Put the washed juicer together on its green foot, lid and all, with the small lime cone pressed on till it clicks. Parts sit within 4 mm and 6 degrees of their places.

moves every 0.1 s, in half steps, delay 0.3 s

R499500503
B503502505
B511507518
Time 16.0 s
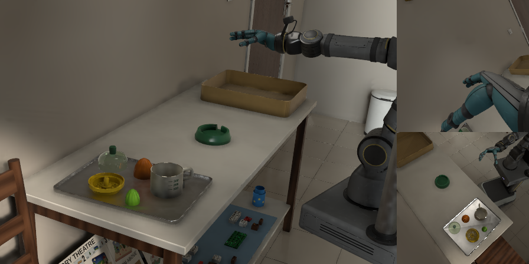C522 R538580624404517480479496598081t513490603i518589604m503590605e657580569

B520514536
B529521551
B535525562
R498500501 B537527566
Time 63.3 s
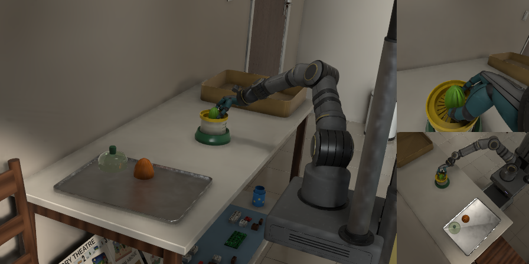C522 R531671712437576485475498597029t513510604i513565605m505537553e605607632

R508488503m500500504
R525468507m500500503
R546440510
R567412514
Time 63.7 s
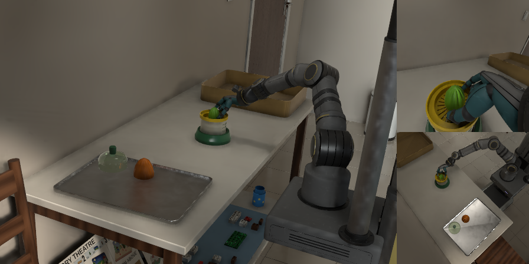C522 R531671712437576485475498597037t513505604i513573605m505537560e605607632

R549406496498498501500
R498418466498494501500
R442444434498492501500
R402466416499490503500
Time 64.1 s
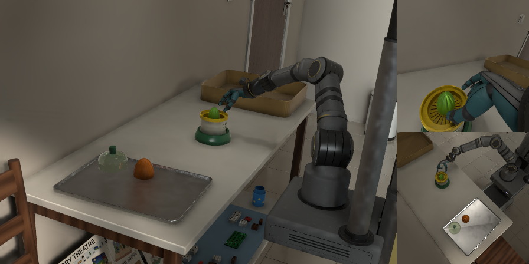C522 R538662713437576485475498597037t513505604i513573605m505537562e607603629

R386482410499490503500
R381492408498490501500
R380500406498490501500
R380506406498490501500
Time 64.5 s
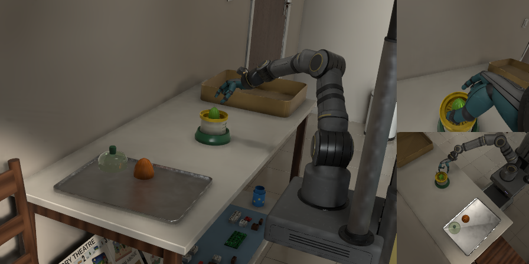C522 R531653704437575482471498596037t513505604i513573605m505537562e606596623

R380510406498490501500
R378514407500490500500
R378518407500490500500
R380524406499492503500
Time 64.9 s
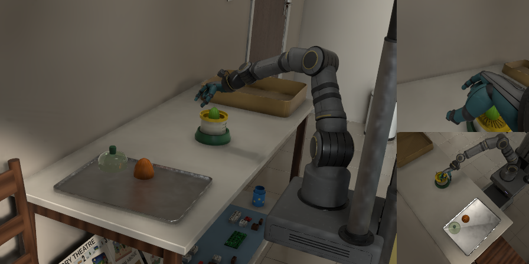C522 R511653689438575478466499594037t513505604i513573605m505537562e600593619

R381528408499492503500
R381532408499492503500
R381534408498490501500
R383538408498490501500
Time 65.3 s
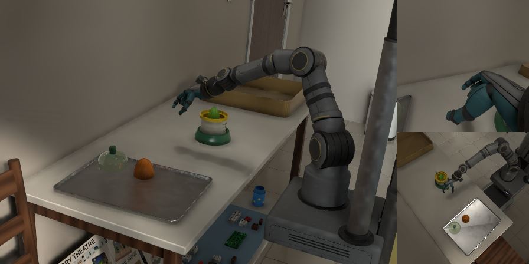C522 R492656673439575474461500592037t513505604i513573605m505537562e590593616

R384540411499490503500
R384544411501492502500
R391546417501492502500
R401544424500492500500
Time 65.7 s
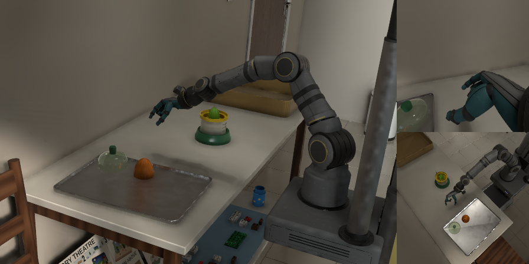C522 R473661659440574470456500590037t513505604i513573605m505537562e578596613

R420538437
R441528452500496500500
R463518470501498502500
hold
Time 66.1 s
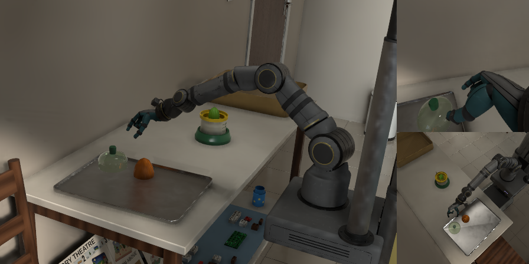C522 R456669645441574467452500588037t513505604i513573605m505537562e564603608

R493502494
hold
hold
hold
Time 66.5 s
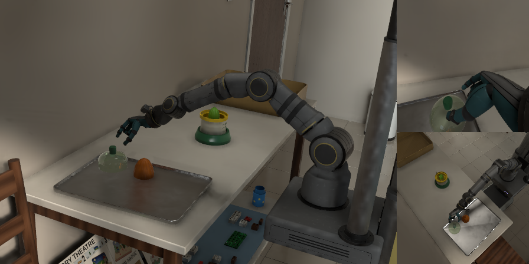C522 R450672640441573466451500587037t513505604i513573605m505537562e558608605

hold
hold
hold
R503500503
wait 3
R500498500
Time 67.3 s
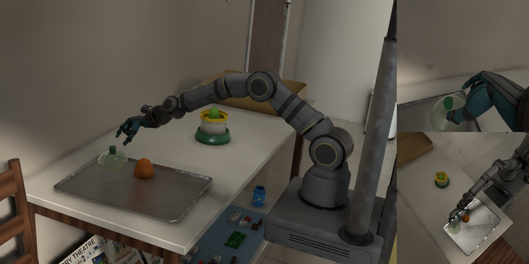C522 R450672640441573466451500587037t513505604i513573605m505537562e558608605

hold
R501494502t500503500i500498500
R510474507t500509500i500492500
R522452514t500512500i500489500
R549436537502502495500t500511500i500488500
R572434560503502492500t500510500
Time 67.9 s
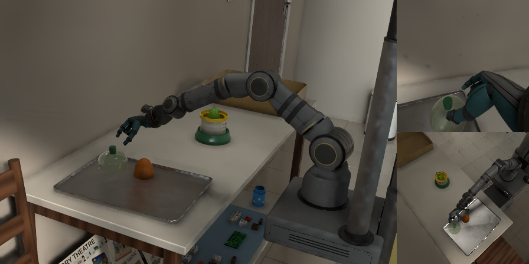C522 R450671640441573466451500587036t513506604i513572605m505537562e558608605

R595442581505504487500t500504500i500494500
R604452592507504486500t500502500
R608460597508506483500t500499500
R609466598508506483500t500508499i501491498m500500499
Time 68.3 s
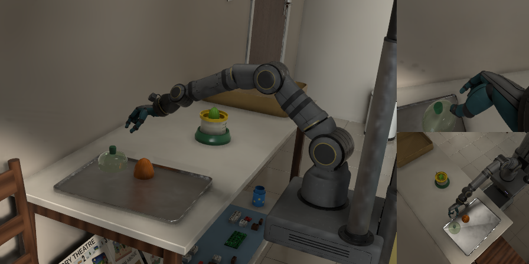C522 R458662647442575468451500587017t513519605i513560606m505537562e563602605

R611470598508506483500t500501500i500499500m500500501
R612472599508506483500t500506499i501494499m500499500
R612476599507506482500t499499500i499504500m500500501
R612482599507506482500i500503500
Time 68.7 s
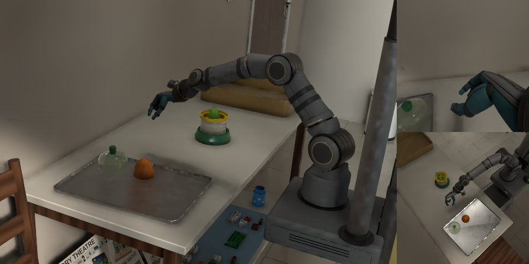C522 R475656662448581473454500589011t513522604i513554605m506537562e572596607

R612488599507506482500
R612494601508506483500
R612502601508506483500
R610508600508506483500
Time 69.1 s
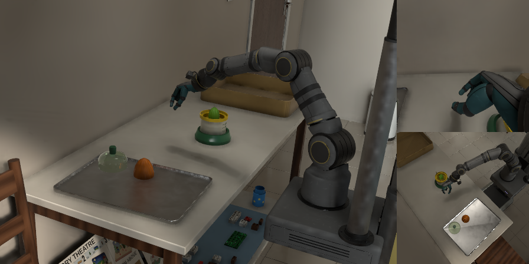C522 R493653678455587478457500590011t513523604i513556605m506537563e578593609

R610514600507506482500
R608520597507506482500
R597526586506506484500
R582534571505504487500
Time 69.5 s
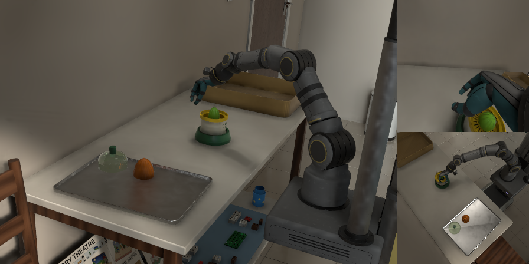C522 R511653695462591484460500592012t512522604i513557605m506537563e582594614

R554538548
R530538528502502495500
R512526512
hold
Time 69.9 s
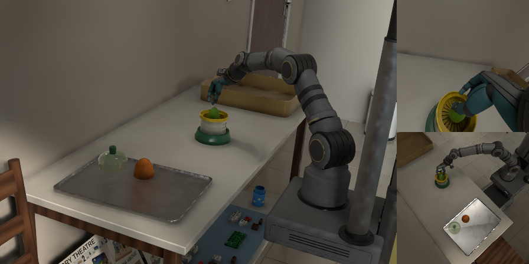C522 R526658708470595487463501593012t512522604i513557605m506537563e585599621

hold
hold
hold
hold
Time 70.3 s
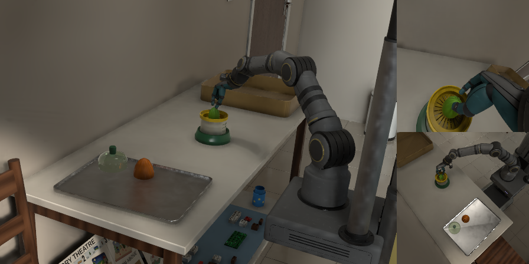C522 R529662711471595488463501593012t512522604i513557605m506537563e586601623

hold
R497500499
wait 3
R502506499
R504512498
R502518499
R502520499
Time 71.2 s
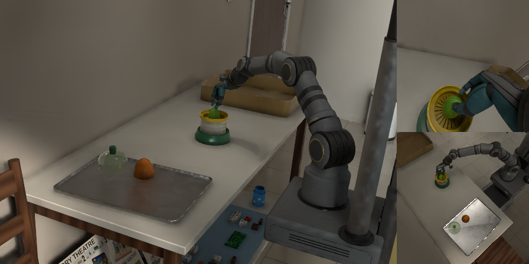C522 R529662711471595488463500593012t512522604i513557605m506537563e585601623

R499520498
R497520499
R497520499t501501500
R497522499t501507499i500494499m500500499
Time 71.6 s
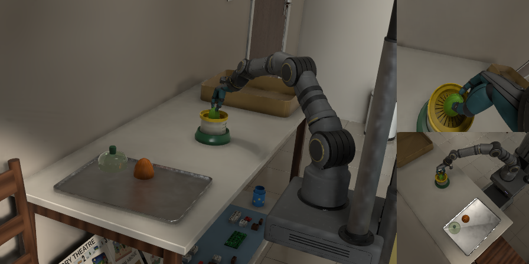C522 R529665711471595488463500593012t512522604i513557605m506537563e586601623

R497522499m500500497
R497524497
Rm500500497
Rt499508499
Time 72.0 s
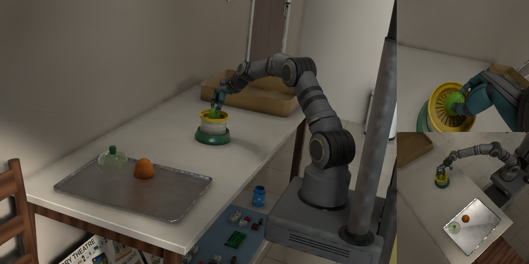C522 R529666711471595489463500593014t513521604i513558605m506537562e586602624

Rt500508499
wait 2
R497506499
R500490500
R500474500
R500460500m500500499
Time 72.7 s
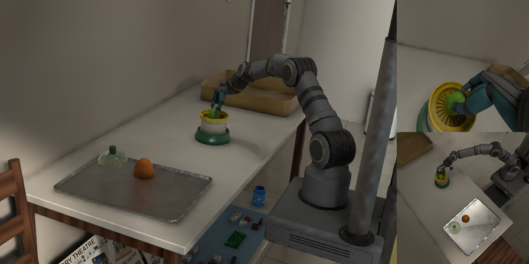C522 R529666711471595489463499593014t513522605i513558605m506537559e586602624

R500462500i501492498
hold
Rt499494501i499504501m500501503
Ri499506502
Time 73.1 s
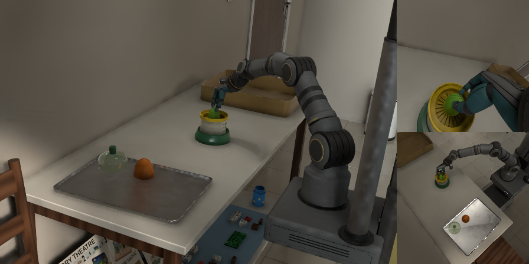C522 R529664711471595488463500593007t513526604i513554605m506537559e586601623

Rm500500502
Rm499500502
R490496491501500502500t500495500i500505500
R474490476500502504500t500490500i500509500
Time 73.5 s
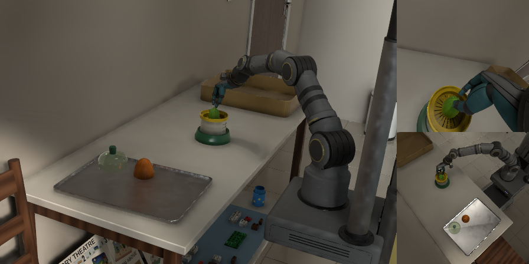C522 R529661710471595488463500593009t513525604i513554605m506537560e586600623

R449484455497502508500m500499501
R426480432496504511500
R409478418495504513500
R401480408494504516500
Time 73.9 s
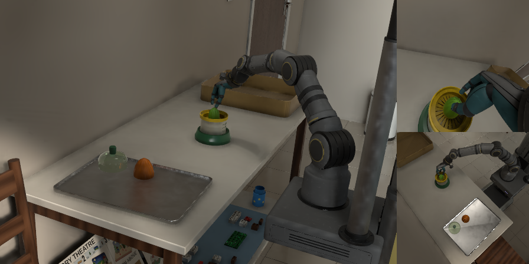C522 R528660709471595488463500593017t512519605i513560606m505537562e586600622

R397484406494504516500
R396490404494504516500
R395496402494504516500
R395502402494504516500
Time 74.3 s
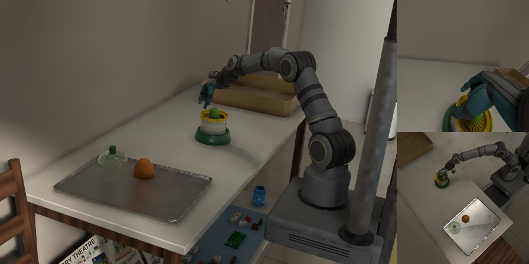C522 R515657698464592487466500594025t512513605i513565606m505536562e582595615

R395508402494504516500
R396512404495504518500
R396518404495504518500
R397524406495504518500
